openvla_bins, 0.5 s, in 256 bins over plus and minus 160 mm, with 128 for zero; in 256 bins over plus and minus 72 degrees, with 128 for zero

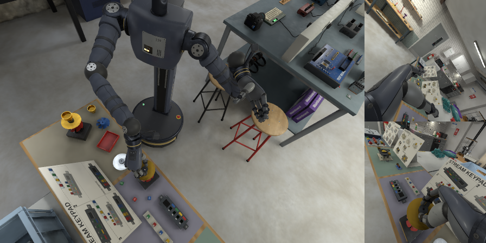R -173 217 809, 18 55 81, -17 83 -53, 21, tips 15 28 124, 24 63 125, 6 65 125, -10 43 56, -22 42 51. L 237 -43 609, -39 80 -45, -88 -46 -6, 96, tips 15 12 123, 21 -106 124, 4 -106 125, -13 -107 122, -28 -104 102. Base. Camera 1847, 14 -46 -87

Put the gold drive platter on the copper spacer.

129 132 135 128 128 128 16 128 128 128 128 128 128 128 128 128 128 128 128 128 128 128 128 128 128 128 128 128 255 128 128 128 128 128 128 128 128 128 128 128 128 128 128 128 128 128 128
